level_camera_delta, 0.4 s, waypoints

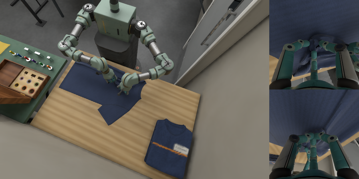R -144 971 415, 24 97 -9, 58 -6 81, 0, tips 0 -8 144, 5 3 143, -5 0 142. L -49 981 340, -17 98 6, -98 -17 6, 31, tips 0 24 146, 20 -12 146, -20 -12 146. Base. Camera 1822, 4 94 33, 100 -4 0

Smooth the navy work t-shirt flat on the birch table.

R500500500500500500521t500521486i476486479m523490481 L497514500500500500503t500501500i502499500m499499500 B500500500
